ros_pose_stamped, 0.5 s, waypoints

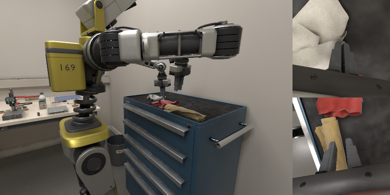R 432 -116 517, 8 18 -98, 99 4 9, 18. L 550 138 423, 10 1 -100, 36 -93 3, 3. Base. Camera -117 -626 614, 55 81 -20, 83 -56 0
right_pose: {position: {x: 0.4320, y: -0.1156, z: 0.5166}, orientation: {x: -0.685, y: -0.721, z: -0.093, w: 0.032}}
right_gripper: {position: 0.0185}
left_pose: {position: {x: 0.5496, y: 0.1377, z: 0.4231}, orientation: {x: 0.981, y: 0.186, z: 0.050, w: 0.006}}
left_gripper: {position: 0.0027}
base: {forward: 0.0000, left: 0.0000, turn_left: 0.000}

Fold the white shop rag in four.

left_pose: {position: {x: 0.5495, y: 0.1380, z: 0.4640}, orientation: {x: 0.981, y: 0.186, z: 0.050, w: 0.006}}
left_gripper: {position: 0.0042}
base: {forward: 0.0000, left: 0.0001, turn_left: 0.000}
